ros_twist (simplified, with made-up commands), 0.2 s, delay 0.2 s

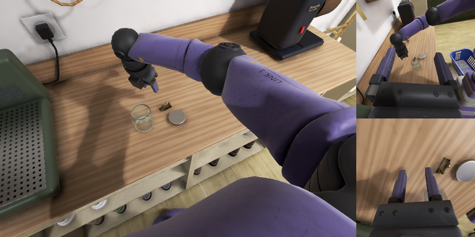R 480 -128 61, 13 -22 -97, -85 -53 0, 32. L 317 141 334, 9 -99 -7, -94 -6 -34, 68. Camera 102 -31 460, 48 -25 -84, -46 -89 0

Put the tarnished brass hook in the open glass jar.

right_twist: {linear: {x: -0.060, y: -0.033, z: 0.023}, angular: {x: -0.01, y: 0.01, z: -0.20}}
right_gripper: {position: 0.032}
left_twist: {linear: {x: 0.002, y: 0.001, z: -0.001}, angular: {x: 0.00, y: 0.00, z: 0.00}}
left_gripper: {position: 0.068}
